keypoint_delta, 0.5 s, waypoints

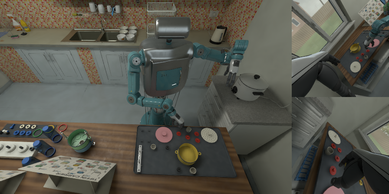R 240 919 514, -4 99 -16, 85 -5 -53, 26, tips 15 18 125, 15 76 126, 7 43 74. L 554 589 695, 0 100 0, 24 0 97, 96, tips 15 12 123, 21 -106 124, 4 -106 125. Base. Camera 991, 0 74 67, 100 0 0

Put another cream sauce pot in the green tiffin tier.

R606513506487497489506501508t500500500i500500500m500500499 L500500500500500500500500500 B500500500
